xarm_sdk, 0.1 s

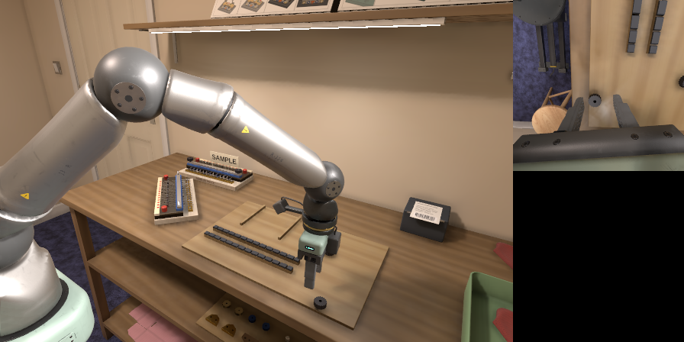R 435 -433 881, 0 1 -100, 99 14 0, 46. Base. Camera -74 -625 1343, 77 51 -38, 56 -83 0
arm.set_servo_cartesian([435.4, -433.2, 881.1, -179.9, -0.6, 98.0])
arm.set_gripper_position(354)
base.move(0.0, 0.0, 0.0)

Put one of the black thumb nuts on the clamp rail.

arm.set_servo_cartesian([428.7, -455.5, 874.2, -179.8, 0.1, 99.9])
base.move(0.0, -0.2, 0.0)
